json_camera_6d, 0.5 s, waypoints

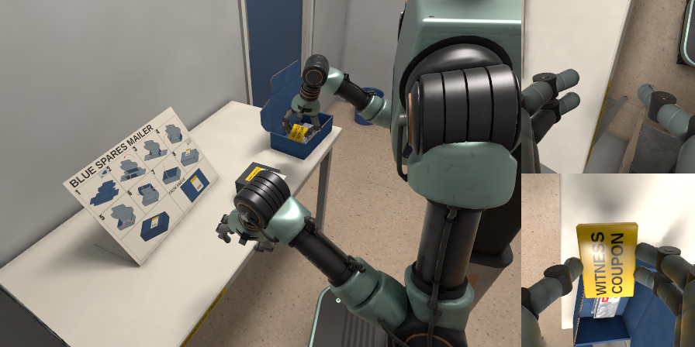R 130 -146 1067, -12 63 77, -93 -34 13, 45, tips 0 -31 145, 12 31 147, -12 31 146. L -39 152 704, -18 48 86, 91 42 -4, 52, tips 0 35 145, 12 -33 147, -12 -34 146. Base. Camera 750, -6 -76 -64
{"right": {"position": [0.130, -0.146, 1.067], "rotation": [-0.340, 0.703, -0.624, -0.933, -0.335, 0.131], "gripper": 0.045, "thumb": [0.000, -0.031, 0.145], "index": [0.012, 0.031, 0.147], "middle": [-0.012, 0.031, 0.146]}, "left": {"position": [-0.039, 0.152, 0.704], "rotation": [0.378, -0.775, 0.506, 0.909, 0.415, -0.043], "gripper": 0.052, "thumb": [0.000, 0.035, 0.145], "index": [0.012, -0.033, 0.147], "middle": [-0.012, -0.034, 0.146]}, "base": [0.000, 0.000, 0.000]}

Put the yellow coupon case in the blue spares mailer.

{"right": {"position": [0.131, -0.146, 1.066], "rotation": [-0.340, 0.703, -0.624, -0.933, -0.337, 0.129], "gripper": 0.030, "thumb": [0.000, -0.019, 0.142], "index": [0.012, 0.020, 0.144], "middle": [-0.012, 0.020, 0.144]}, "left": {"position": [-0.037, 0.152, 0.703], "rotation": [0.378, -0.775, 0.506, 0.909, 0.416, -0.043], "gripper": 0.052, "thumb": [0.000, 0.035, 0.145], "index": [0.012, -0.034, 0.147], "middle": [-0.012, -0.034, 0.146]}, "base": [-0.098, 0.003, -0.048]}
